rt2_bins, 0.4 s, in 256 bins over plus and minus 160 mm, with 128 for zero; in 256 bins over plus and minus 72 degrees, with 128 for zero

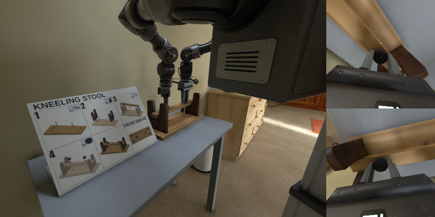R 621 -92 138, 0 0 -100, -41 91 0, 37. L 548 83 137, 0 0 -100, -86 51 0, 37. Base. Camera -156 438 393, 86 -41 -32, -43 -90 0

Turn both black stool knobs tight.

0 128 128 128 128 128 76 191 128 127 128 128 128 76 254 128 128 128
